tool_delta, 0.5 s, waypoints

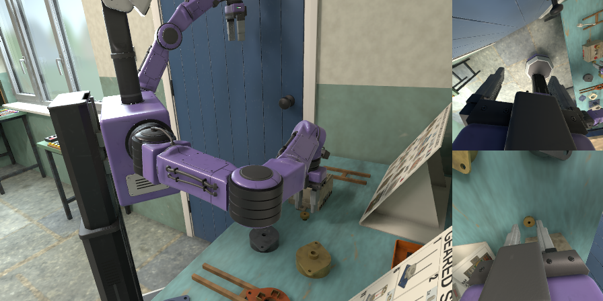R 193 493 753, 0 100 -1, -81 0 59, 36. L 39 40 1317, 0 100 0, 34 0 -94, 94. Base. Camera 543, -3 37 93, 100 8 0

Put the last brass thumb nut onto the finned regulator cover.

R501503530499499496500 L500500500 B500500500
